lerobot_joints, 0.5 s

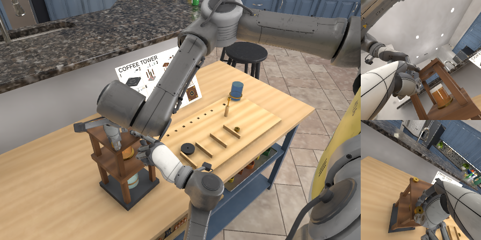R joints 96 10 -91 91 67 -97 137, 605 143 322, 0 1 -100, 82 -57 -1, 16, tips 16 35 134, 27 67 135, 6 66 134, -11 43 66. L joints 18 30 -65 105 -71 -74 98, 569 91 251, 87 6 -49, -49 -4 -87, 0, tips 27 -85 102, 32 -119 131, 5 -44 70, -11 -40 63. Torso joints 863. Base. Camera 186 463 836, 42 -64 -65, -83 -56 2
{"right_j1.pos": 95.9, "right_j2.pos": 9.8, "right_j3.pos": -91.1, "right_j4.pos": 91.3, "right_j5.pos": 67.0, "right_j6.pos": -97.1, "right_j7.pos": 136.9, "right_grip.pos": 15, "right_thumb_x.pos": 16.0, "right_thumb_y.pos": 34.6, "right_thumb_z.pos": 133.6, "right_index_x.pos": 26.6, "right_index_y.pos": 67.1, "right_index_z.pos": 135.4, "right_middle_x.pos": 6.4, "right_middle_y.pos": 66.1, "right_middle_z.pos": 134.2, "right_ring_x.pos": -10.7, "right_ring_y.pos": 43.5, "right_ring_z.pos": 65.6, "left_j1.pos": 18.4, "left_j2.pos": 29.8, "left_j3.pos": -65.1, "left_j4.pos": 105.4, "left_j5.pos": -71.0, "left_j6.pos": -73.6, "left_j7.pos": 97.9, "left_grip.pos": 0, "left_thumb_x.pos": 27.2, "left_thumb_y.pos": -85.1, "left_thumb_z.pos": 101.6, "left_index_x.pos": 31.7, "left_index_y.pos": -118.6, "left_index_z.pos": 131.0, "left_middle_x.pos": 5.4, "left_middle_y.pos": -43.5, "left_middle_z.pos": 70.0, "left_ring_x.pos": -10.8, "left_ring_y.pos": -40.3, "left_ring_z.pos": 63.3, "t1.pos": 863.1, "forward.pos": 0.0, "left.pos": 0.0, "turn_left.pos": 0.0}

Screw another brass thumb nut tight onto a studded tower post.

{"right_j1.pos": 95.8, "right_j2.pos": 16.8, "right_j3.pos": -94.2, "right_j4.pos": 100.6, "right_j5.pos": 57.0, "right_j6.pos": -83.5, "right_j7.pos": 118.6, "right_grip.pos": 26, "right_thumb_x.pos": 14.9, "right_thumb_y.pos": 27.7, "right_thumb_z.pos": 134.0, "right_index_x.pos": 26.5, "right_index_y.pos": 73.5, "right_index_z.pos": 135.5, "right_middle_x.pos": 6.3, "right_middle_y.pos": 72.9, "right_middle_z.pos": 134.3, "right_ring_x.pos": -10.7, "right_ring_y.pos": 43.5, "right_ring_z.pos": 68.0, "left_j1.pos": 18.5, "left_j2.pos": 29.9, "left_j3.pos": -65.0, "left_j4.pos": 105.7, "left_j5.pos": -69.9, "left_j6.pos": -73.4, "left_j7.pos": 96.9, "left_grip.pos": 0, "left_thumb_x.pos": 27.5, "left_thumb_y.pos": -85.2, "left_thumb_z.pos": 101.9, "left_index_x.pos": 28.6, "left_index_y.pos": -98.7, "left_index_z.pos": 136.0, "left_middle_x.pos": 5.5, "left_middle_y.pos": -43.4, "left_middle_z.pos": 68.8, "left_ring_x.pos": -10.8, "left_ring_y.pos": -40.3, "left_ring_z.pos": 63.7, "t1.pos": 860.2, "forward.pos": -0.1, "left.pos": 0.1, "turn_left.pos": 0.0}
